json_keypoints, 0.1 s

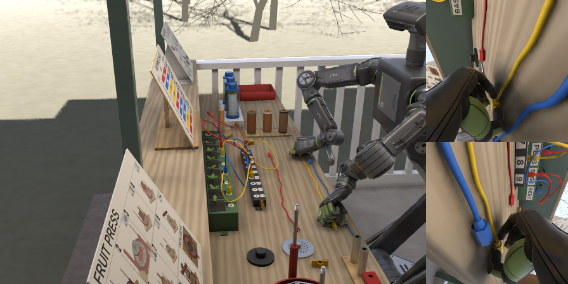R 338 -298 1, 2 -74 -67, 100 0 3, 8, tips 16 31 106, 17 65 108, 6 43 74, -10 40 66, -21 39 59. L 349 288 2, -6 74 -67, -99 -10 -2, 6, tips 16 -32 106, 18 -63 108, 7 -44 74, -10 -40 66, -21 -39 60. Base. Camera 811 1560 886, -4 -92 -40, -100 5 -2
{"right": {"points": [335.1, -209.2, 81.6, 323.7, -298.4, 0.9, 351.4, -298.3, 1.7], "thumb": [15.8, 31.4, 106.2], "index": [17.5, 64.9, 107.7], "middle": [6.1, 43.5, 74.3], "ring": [-10.1, 40.1, 65.9], "little": [-21.4, 39.3, 59.1]}, "left": {"points": [356.7, 200.2, 82.6, 336.0, 287.1, 1.4, 362.2, 289.8, 1.9], "thumb": [16.3, -32.0, 106.3], "index": [17.7, -63.2, 107.8], "middle": [6.7, -43.7, 74.1], "ring": [-9.9, -40.3, 66.1], "little": [-21.1, -39.3, 59.6]}, "base": [0.0, 0.0, 0.000]}

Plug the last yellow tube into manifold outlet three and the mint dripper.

{"right": {"points": [334.1, -208.7, 75.2, 321.8, -297.8, -5.3, 349.5, -297.7, -5.0], "thumb": [17.8, 28.4, 106.1], "index": [18.4, 60.7, 107.6], "middle": [6.0, 43.6, 74.5], "little": [-21.3, 39.2, 58.7]}, "left": {"points": [355.7, 199.5, 76.9, 334.5, 286.4, -4.1, 359.9, 288.9, -4.0], "thumb": [17.8, -30.0, 106.3], "index": [18.6, -59.1, 107.5], "middle": [6.6, -43.7, 74.2], "ring": [-10.0, -40.3, 66.1], "little": [-20.8, -39.3, 59.7]}, "base": [0.0, 0.1, 0.000]}
